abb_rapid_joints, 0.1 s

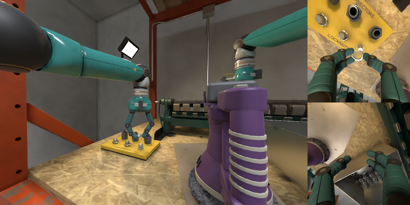R joints 104 56 -83 49 103 -97 70, 599 -339 1082, 0 0 -100, 58 -82 0, 38, tips 0 -28 145, 12 27 147, -12 27 146. L joints 98 23 -70 43 -93 93 -39, 603 61 977, 0 2 -100, 19 -98 -2, 19, tips 0 18 145, 12 -19 147, -12 -17 145. Torso joints 480. Base. Camera 199 1 1106, 100 1 -1, 1 -100 0
T_ROB_R: MoveAbsJ [104.3,56.2,-83.4,49.0,103.4,-96.8,69.7], vmax, fine, tool0;
T_ROB_R: g_MoveTo 37.8;
T_ROB_R: Set_thumb [0.0,-28.1,145.3];
T_ROB_R: Set_index [11.5,27.0,146.7];
T_ROB_R: Set_middle [-11.5,26.7,146.4];
T_ROB_L: MoveAbsJ [98.1,22.8,-70.0,42.7,-92.8,93.2,-39.3], vmax, fine, tool0;
T_ROB_L: g_MoveTo 18.6;
T_ROB_L: Set_thumb [0.0,17.7,145.1];
T_ROB_L: Set_index [11.5,-19.1,146.8];
T_ROB_L: Set_middle [-11.5,-16.9,145.4];
Set_torso [480.0];
Set_base [0.0,0.0,0.0];

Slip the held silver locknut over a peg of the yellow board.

T_ROB_R: MoveAbsJ [104.3,56.2,-83.4,48.9,103.4,-96.8,69.7], vmax, fine, tool0;
T_ROB_R: g_MoveTo 38.2;
T_ROB_R: Set_thumb [0.0,-28.2,145.3];
T_ROB_R: Set_index [11.5,27.1,146.6];
T_ROB_R: Set_middle [-11.5,27.4,146.3];
T_ROB_L: MoveAbsJ [97.4,22.0,-70.6,41.7,-93.5,91.8,-39.8], vmax, fine, tool0;
T_ROB_L: g_MoveTo 3.7;
T_ROB_L: Set_thumb [0.0,12.2,143.6];
T_ROB_L: Set_index [11.5,-11.8,144.5];
T_ROB_L: Set_middle [-11.5,-14.9,144.9];
